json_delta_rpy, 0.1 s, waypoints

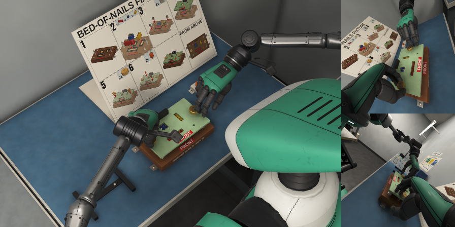R 410 -184 63, 3 38 -93, 7 92 38, 38, tips 15 20 124, 24 73 126, 6 73 125, -10 40 66, -21 39 60. L 455 7 71, 3 -3 -100, -55 84 -5, 17, tips 20 -30 124, 23 -63 126, 5 -59 125, -10 -40 60, -21 -39 54. Camera -102 498 1156, 42 -43 -80, -73 -68 -1

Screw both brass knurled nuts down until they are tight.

{"right": {"position": {"x": 3.0, "y": -0.6, "z": -1.6}, "rotation": {"roll": -0.4, "pitch": -0.1, "yaw": -0.9}, "grip": 0.42, "thumb": {"thumb_x": 0.1, "thumb_y": 0.0, "thumb_z": 0.0}, "index": {"index_x": 0.4, "index_y": 0.0, "index_z": 0.0}, "middle": {"middle_x": -1.7, "middle_y": 3.0, "middle_z": 0.9}, "ring": {"ring_x": 0.0, "ring_y": 0.0, "ring_z": 0.1}, "little": {"little_x": 0.7, "little_y": -0.2, "little_z": -0.8}}, "left": {"position": {"x": 0.0, "y": -0.9, "z": -1.3}, "rotation": {"roll": -0.4, "pitch": -0.1, "yaw": -13.2}, "grip": 0.01, "thumb": {"thumb_x": -4.5, "thumb_y": -24.2, "thumb_z": -9.0}, "index": {"index_x": -1.3, "index_y": 13.9, "index_z": -5.0}, "middle": {"middle_x": 0.0, "middle_y": 9.0, "middle_z": -4.0}, "ring": {"ring_x": 0.0, "ring_y": -1.0, "ring_z": -2.0}, "little": {"little_x": 0.0, "little_y": -1.0, "little_z": -2.0}}}
